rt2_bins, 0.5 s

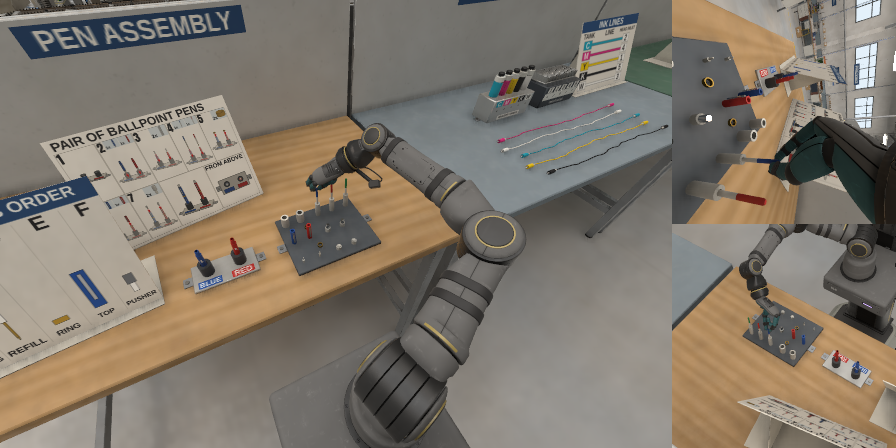R 557 -86 112, 51 8 -85, 0 100 10, 0, tips 13 31 104, 13 48 105, 5 37 61. Base. Camera 11 123 614, 60 -29 -74, -44 -90 0

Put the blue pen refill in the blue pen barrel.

0 129 128 160 128 128 128 255 128 129 127 128 127 127 128 128 128 128 128 128
